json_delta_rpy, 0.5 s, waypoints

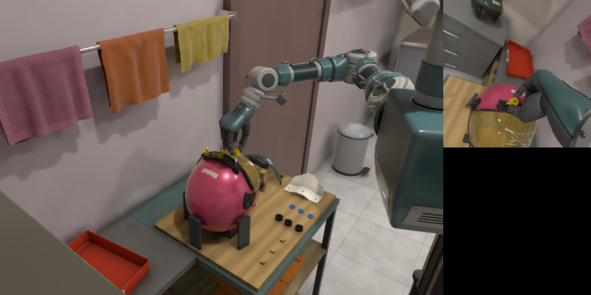R 442 -271 1104, 1 0 -100, 67 74 1, 6, tips 15 31 124, 16 60 125, 6 44 71, -10 41 63, -22 39 57. Base. Camera 308 642 1639, 17 -85 -50, -98 -19 0

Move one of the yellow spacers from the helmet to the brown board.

{"arm": {"position": {"x": -35.6, "y": 4.1, "z": 18.0}, "rotation": {"roll": 0.2, "pitch": -0.3, "yaw": 9.0}, "grip": 0.02, "thumb": {"thumb_x": 0.4, "thumb_y": 3.0, "thumb_z": -0.6}, "index": {"index_x": 0.0, "index_y": -2.1, "index_z": 0.0}, "middle": {"middle_x": 0.0, "middle_y": 0.0, "middle_z": 0.2}, "ring": {"ring_x": 0.0, "ring_y": 0.1, "ring_z": 0.1}, "little": {"little_x": 0.2, "little_y": 0.0, "little_z": 0.1}}}
